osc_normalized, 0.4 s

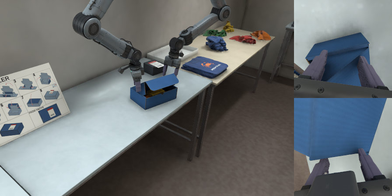R 69 -102 132, 1 14 -99, 94 35 5, 66. L 85 146 118, 0 -16 -99, 90 -44 7, 66. Base. Camera -965 953 818, 66 -56 -51, -62 -78 5

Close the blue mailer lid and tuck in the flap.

[-0.264, -0.027, 0.182, -0.144, 0.034, -0.397, -0.69, 0.000, 0.000, 0.000, 0.000, 0.000, 0.000, -0.40, 0.000, 0.000, 0.000]
